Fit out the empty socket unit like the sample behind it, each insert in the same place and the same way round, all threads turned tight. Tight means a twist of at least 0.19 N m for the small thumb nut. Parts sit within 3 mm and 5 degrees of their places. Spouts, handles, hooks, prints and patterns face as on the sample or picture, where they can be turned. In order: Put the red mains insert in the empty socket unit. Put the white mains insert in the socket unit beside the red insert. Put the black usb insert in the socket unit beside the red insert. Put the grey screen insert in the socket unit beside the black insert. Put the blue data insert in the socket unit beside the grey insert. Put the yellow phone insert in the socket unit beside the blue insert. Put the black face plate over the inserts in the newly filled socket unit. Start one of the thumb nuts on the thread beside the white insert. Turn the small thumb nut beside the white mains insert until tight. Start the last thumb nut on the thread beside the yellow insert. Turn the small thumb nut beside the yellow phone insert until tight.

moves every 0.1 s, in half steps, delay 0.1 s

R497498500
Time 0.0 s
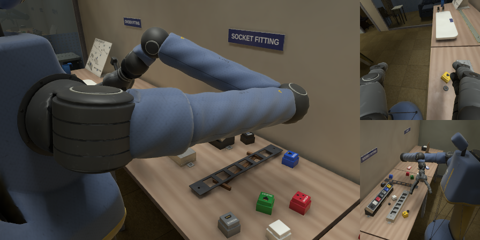C525 R423588491438559551574522564152t500408677i515590678m485590678e574576428

B500503498
B501510495
B501520489
R493500502 B502531483
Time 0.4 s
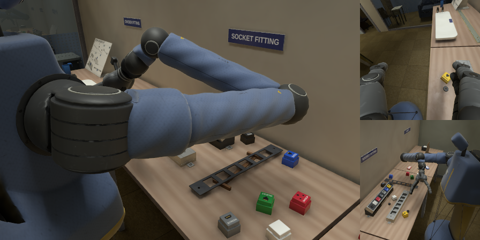C525 R422588492438559552574523563152t500408677i515590678m485590678e573576428

B503540478
B504548474
B505556470
B505562466
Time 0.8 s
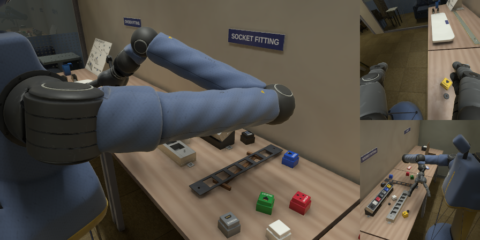C525 R416588502442559556578523558152t500408677i515590678m485590678e564576428

B506566464
B506569463
B506570462
B506569462
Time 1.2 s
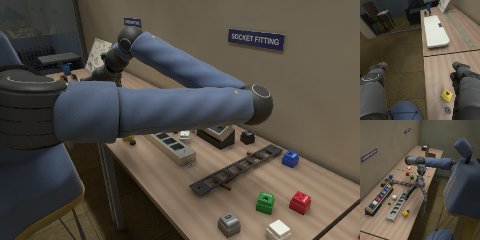C525 R409588518448559562584523549152t500408677i515590678m485590678e548576429

B506567463
B506564465
B505559468
B504552472
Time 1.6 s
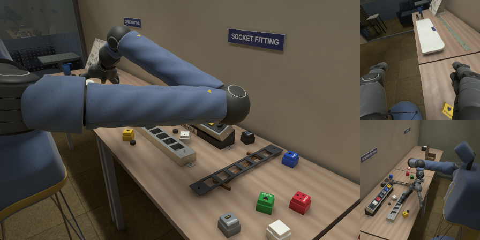C525 R404588534455559567589523540152t500408677i515590678m485590678e533576430

B504544476
B503535481
B502525486
B501514492
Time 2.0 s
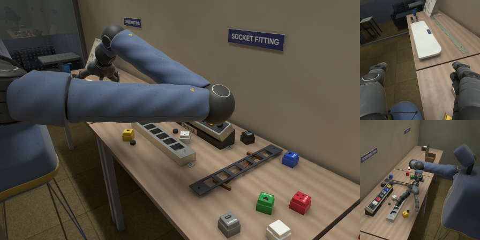C525 R401588545459559570591523534152t500408677i515590678m485590678e522576432

hold
hold
hold
hold
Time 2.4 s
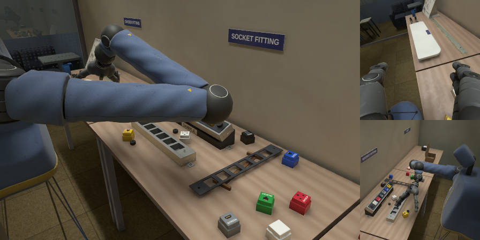C525 R401588546460559570592523533152t500408677i515590678m485590678e520576433

hold
hold
hold
hold
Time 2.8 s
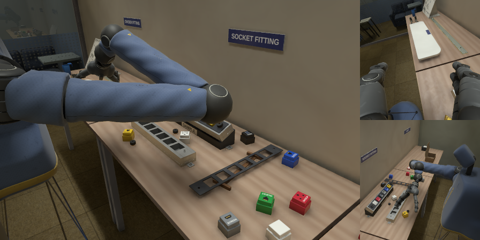C525 R401588546460559570592523533152t500408677i515590678m485590678e520576434

hold
R497492501e501500492
R497482501e501490492
R496472500e501480492
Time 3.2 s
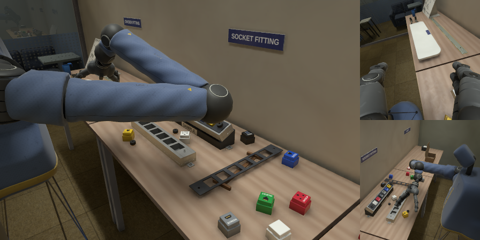C525 R401587546460559570592523533152t500408677i515590678m485590678e520575434

R496464500e501472492
R496458500e501464492
R497450501e501456492
R497448501e501456492
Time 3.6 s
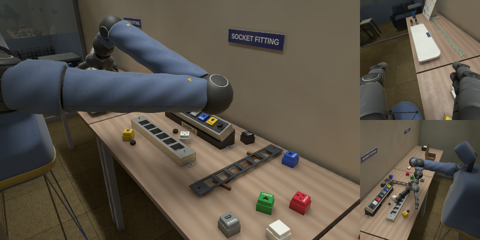C525 R401579546460559570592523533152t500408677i515590678m485590678e520568434

R497450501e501458492
R496456500e501462492
R496456500e501464492
R496456500e501464492
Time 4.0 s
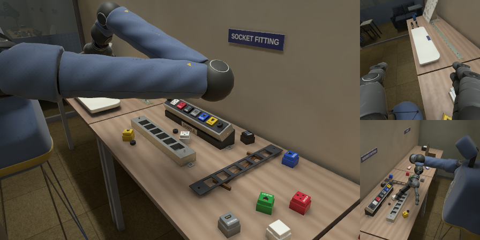C525 R401569546460559570592523533152t500408677i515590678m485590678e520558434

R497458501e502466490
R497464501e500472489
R497460501e500468489
R496454500e502462490
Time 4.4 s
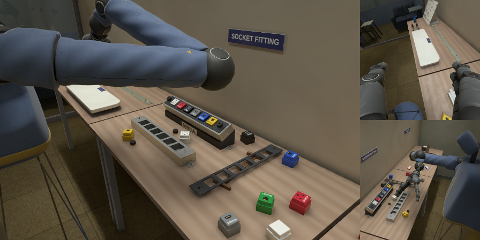C525 R401561546460559570592523533152t500408677i515590678m485590678e520550434

R496456500e502464490
R496458500e502468490
R497456501e502464490
R497456501e502464490
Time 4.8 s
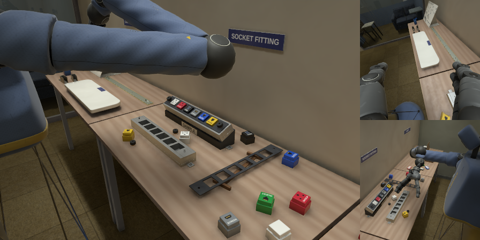C525 R401552546460559570592523533152t500408677i515590678m485590678e520541434

R496460500e500468489
R496456500e502464490
R496456500e502464490
R497456501e502464490
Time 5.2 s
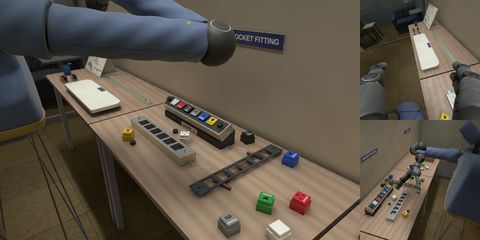C525 R401543546460559570592523533152t500408677i515590678m485590678e520532434

R497460501e500470489
R497456501e500464489
R496452500e502460490
R496454500e502462490
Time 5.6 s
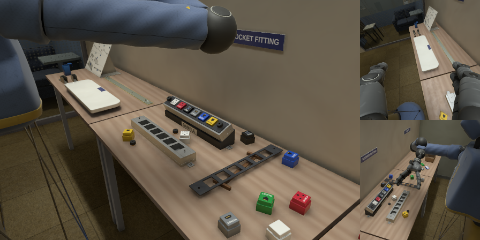C525 R401534546460559570592523533152t500408677i515590678m485590678e520523434

R496460500e500468489
R496460500e501468487
R496462500e501470487
R496468500e501476487
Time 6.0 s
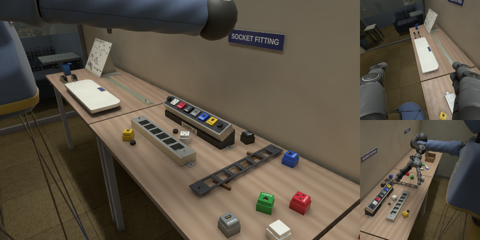C525 R401525546460559570592523533152t500408677i515590678m485590678e520514434

R497478501e501486487
R497488501
hold
hold
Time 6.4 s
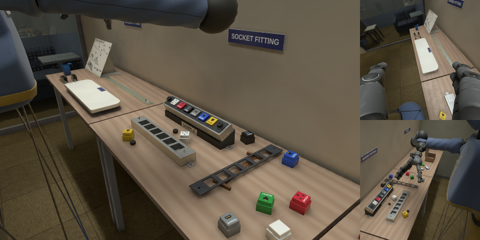C525 R401522546460559570592523533152t500408677i515590678m485590678e520510434

hold
hold
R505502498496504498500
R521508496494508500500
R544520492487514501500
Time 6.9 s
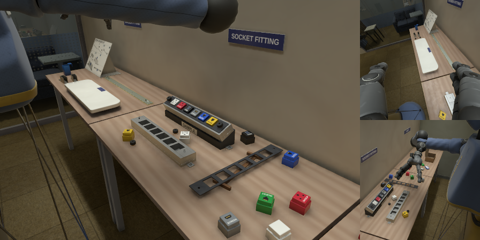C525 R402522546461560570592523532152t500408677i515590678m485590678e520509434

R564532487480522501500
R580538485478528500500e513468453
R586542486477530497500e518436447
R588542486477532497500e517424449
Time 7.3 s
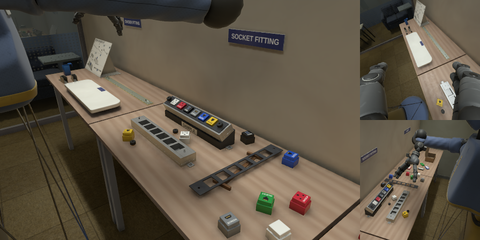C525 R415529544470567568595526516152t500408677i515590678m485590678e523505427

R589542484479534498500e512418449
R589542484480534496500e511432457
R589542484483536495500e507424466
R589544485483536495500
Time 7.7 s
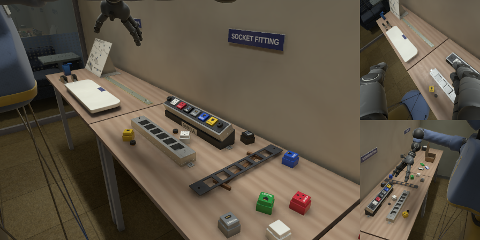C525 R435539540486577562596526489152t500408677i515590678m485590678e525489417

R589544484485536494500e500432478
R589546484488538493500e499436482
R589542484488538493500e497430486
R587544484490538494500e495450496
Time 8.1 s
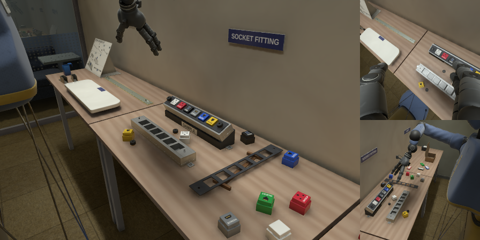C525 R456549537505584555590520461152t500408677i515590678m485590678e526475413

R590542485493538491500e492444503
R589546484494538489500e494458510
R586544486496538490500e492460518
R581542488497536490500e494474519
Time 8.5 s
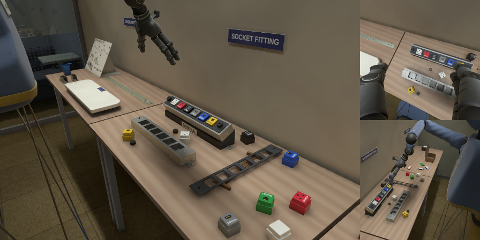C525 R476559533523586546577513437152t500408677i515590678m485590678e524464414

R570538488500532489500e496494520
R549526492499524491500e498498516
R526514495500514494500e496488516
R509504499500506496500e496482509
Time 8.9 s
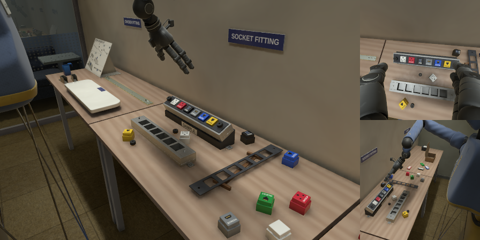C525 R492567530537584539561509421152t500408677i515590678m485590678e523460418

R501502498e497484503
Re499492497
R497498501
hold
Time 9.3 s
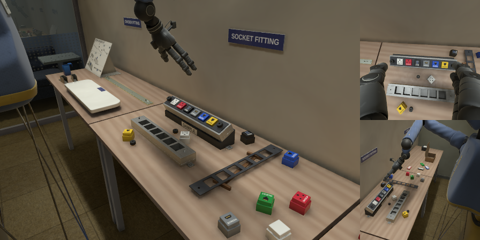C525 R494569530540584537559508420152t500408677i515590678m485590678e522455420

hold
hold
hold
R493496501
R491494501
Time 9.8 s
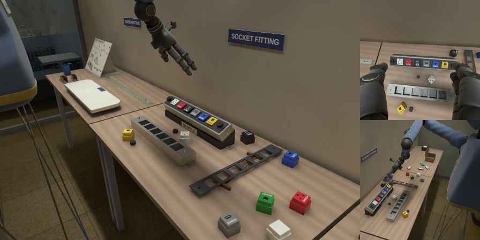C525 R494569530540584537559508420152t500408677i515590678m485590678e522455420

hold
R495496502
hold
hold
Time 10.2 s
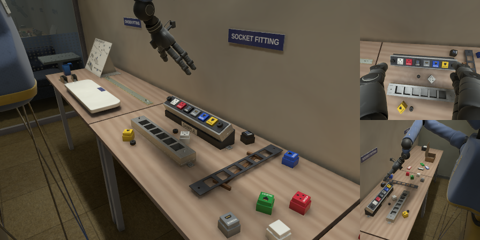C525 R493568530540584537559508420152t500408677i515590678m485590678e522455421

R505498489499502502500t500504500i500496500m500496500
R514498476500502504500t500512500i500488500m500488500
R532496455500504506500t500512500i500489500m500489500
R546496435499506508500t500510499i500490499m500490499e509510389
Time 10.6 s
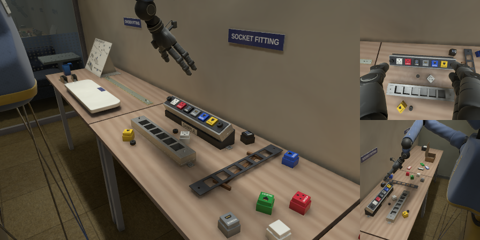C525 R496568527539585537558509419142t500417677i515581679m485581679e523456412

R556496421499508508500t500507499i500490499m500490499
R559496414497512507500t500506500i500489500m500489500
R562496413496516505500t500506500i500488500m500488500
R563498416497518501500t500507500i500488500m500488500e492508399
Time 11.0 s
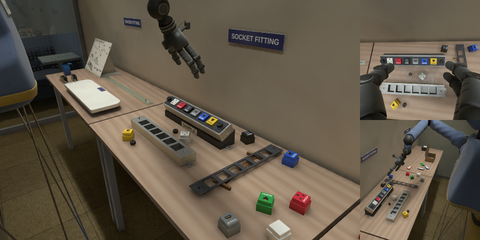C525 R507568512536587534553511416122t500426677i515570678m485570678e524458394

R563498416500520500500t500507500i500488500m500488500
R561496415500524500500t500508500i500488500m500488500
R560496412500524500500t500508500i500488500m500488500
R562498413500524500500t500509500i500488500m500488500e480510412
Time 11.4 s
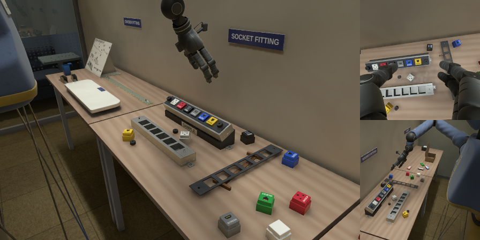C525 R521568494540587528540511409098t500434677i515555678m485555678e521460373

R562498413502524501500t500509500i500488500m500488500
R563496416502524501500t500510500i500495500m500495500
R562496413500524500500t500509500i500495500m500495500
R562498413501524498500t500511500e472518421
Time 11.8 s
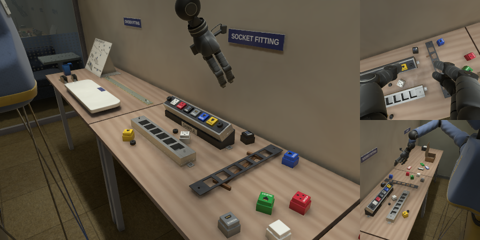C525 R535568475543588522524513404074t500446677i515542678m485542678e517462354

R561498415503524499500t500502500i500499500m500499500e468516420
R561496415503524499500t500507499i500493499m500493499e467522422
R562496413503524499500t500503500i500499500m500499500e466524425
R562496413503524499500t500505500e465520432
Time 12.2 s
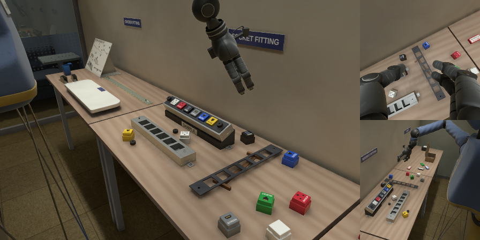C525 R549568457546587516507515401063t500454677i515539678m485539678e510466338

R562496413503522499500t500505500i500498500m500498500e466522436
R563496416503522497500t500513497i500490498m500490498e466520441
R561498415503524497500t500501500i500501500m500501500e466518445
R561498415503524497500e466520447
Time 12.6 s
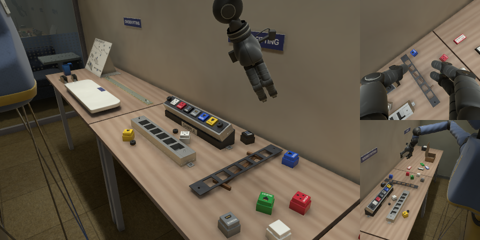C525 R563568438548587510490517402050t500462676i515535677m485535677e503470325

R562500413505524498500e468520452
R561510415505524498500
R558526418505522498500
R553542424505522498500
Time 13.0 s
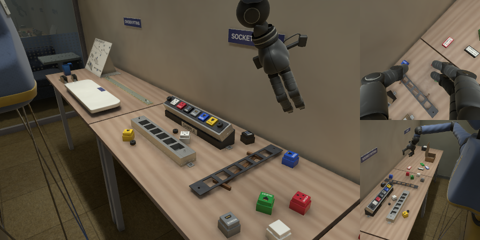C525 R577570419550586505474521406056t500460676i515538678m485538678e497473315

R544564436506522496500
R535580452508522497500
R522594468509520499500e503520503
R511600483509520504500e517520518
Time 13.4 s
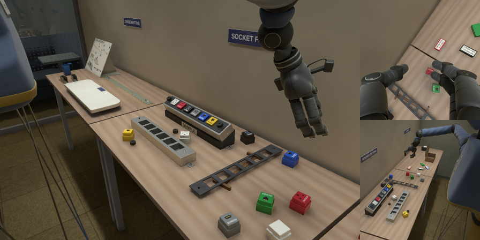C525 R587583405551586501459525412056t500460676i515539678m485539678e494479311

R504604495512520513500e528516533
R500606500511518526500
R500604500508514538500
R501604503506512544500
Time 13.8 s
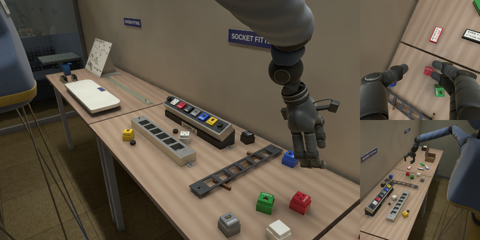C525 R589605403542591500444526421056t500460676i515539678m485539678e499482318

R501596503503510546500
R501584503501508544500e562528608
R499558502499506534500
R499532502499504523500
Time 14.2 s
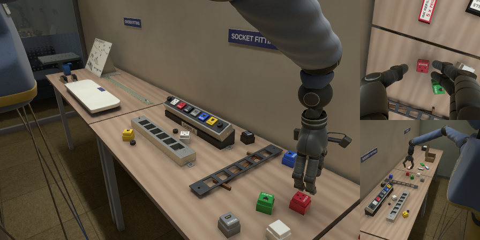C525 R589627403511599500433508427056t500460676i515539678m485539678e511487336

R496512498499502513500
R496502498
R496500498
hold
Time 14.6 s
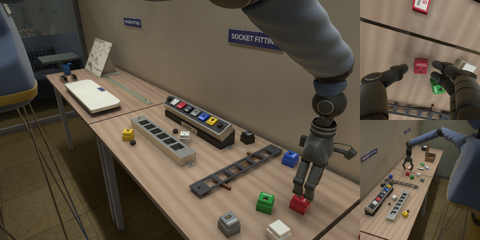C525 R589632403499600500431500428056t500460676i515539678m485539678e514489345

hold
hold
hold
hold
